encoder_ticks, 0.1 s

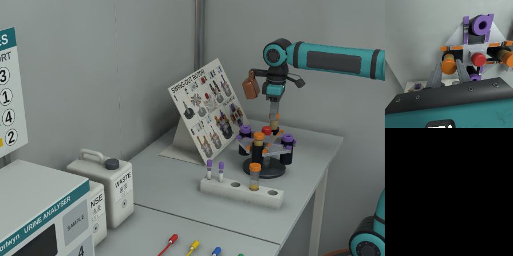R joints -1 -19 112 0 88 -14, 456 5 1013, 0 0 -100, -26 97 0, 34. Camera -252 1646 1730, 49 -77 -40, -84 -54 1
2039,1828,3321,2048,3046,1888,34

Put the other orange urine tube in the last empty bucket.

2038,1827,3338,2048,3029,1889,26
